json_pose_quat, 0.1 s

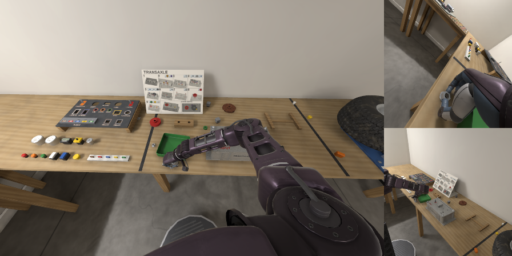R 434 -18 1, 0 0 -100, 38 92 0, 8, tips 14 22 91, 15 47 92, 6 37 57, -8 34 51, -17 33 47. Base. Head -20 50. Camera 123 -29 672, 60 -22 -77, -34 -94 0
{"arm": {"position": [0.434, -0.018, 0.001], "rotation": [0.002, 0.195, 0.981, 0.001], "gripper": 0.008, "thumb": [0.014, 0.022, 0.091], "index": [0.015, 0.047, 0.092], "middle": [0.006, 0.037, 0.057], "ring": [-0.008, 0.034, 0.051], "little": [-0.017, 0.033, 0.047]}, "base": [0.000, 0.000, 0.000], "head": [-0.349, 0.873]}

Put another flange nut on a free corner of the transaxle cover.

{"arm": {"position": [0.435, -0.017, 0.014], "gripper": 0.000, "thumb": [0.014, 0.024, 0.089], "index": [0.016, 0.041, 0.089], "middle": [0.006, 0.037, 0.054], "ring": [-0.008, 0.034, 0.049], "little": [-0.017, 0.033, 0.045]}}
